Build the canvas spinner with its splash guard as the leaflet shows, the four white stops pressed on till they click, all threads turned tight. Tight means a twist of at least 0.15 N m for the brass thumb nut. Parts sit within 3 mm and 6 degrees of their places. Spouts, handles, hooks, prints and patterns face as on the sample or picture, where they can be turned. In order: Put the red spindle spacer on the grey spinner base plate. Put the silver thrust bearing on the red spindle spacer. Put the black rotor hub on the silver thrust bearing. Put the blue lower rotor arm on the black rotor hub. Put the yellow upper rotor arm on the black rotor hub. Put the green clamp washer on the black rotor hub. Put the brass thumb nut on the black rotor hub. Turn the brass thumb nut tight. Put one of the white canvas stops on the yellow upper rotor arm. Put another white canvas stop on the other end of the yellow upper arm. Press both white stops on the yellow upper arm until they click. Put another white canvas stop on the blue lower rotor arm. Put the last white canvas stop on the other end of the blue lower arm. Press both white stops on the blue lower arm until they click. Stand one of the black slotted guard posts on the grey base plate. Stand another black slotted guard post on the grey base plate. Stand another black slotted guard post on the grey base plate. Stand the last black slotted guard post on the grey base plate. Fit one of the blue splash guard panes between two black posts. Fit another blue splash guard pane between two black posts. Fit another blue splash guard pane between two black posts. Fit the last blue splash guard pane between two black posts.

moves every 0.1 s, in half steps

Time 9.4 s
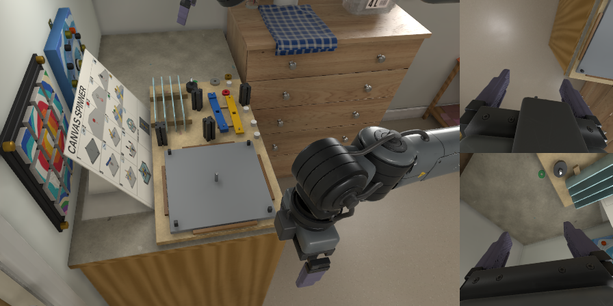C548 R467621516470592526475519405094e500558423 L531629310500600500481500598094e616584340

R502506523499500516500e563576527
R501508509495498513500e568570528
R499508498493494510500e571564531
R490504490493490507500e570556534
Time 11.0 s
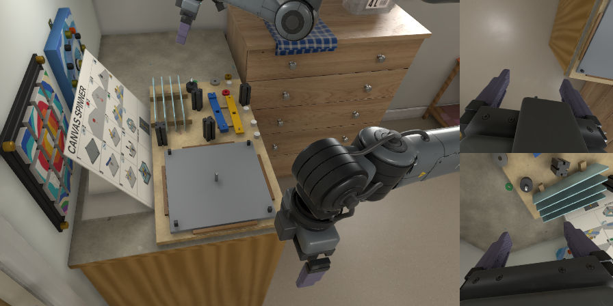C548 R466630496470595502491499400094e544589447 L531629310500600500481500598094e616584340

hold
hold
hold
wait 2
R498498504
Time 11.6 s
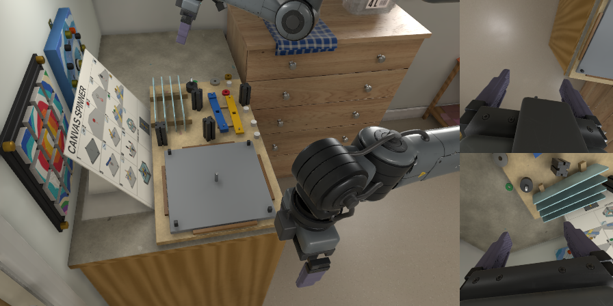C548 R466630497470595502492499400094e545589447 L531629310500600500481500598094e616584340

R494490509506498501500
R487480516511496502500
R479470522514492502500
R472458527520488503500e516504543
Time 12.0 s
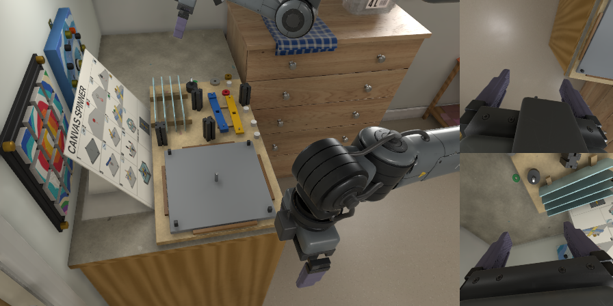C548 R463626500468595507495506400094e545589451 L531629310500600500481500598094e616584340

R468450525524484503500e522504553
R468446517527482503500e524500562
R461442508530478504500e523496567
R462446495533472501500e524492572
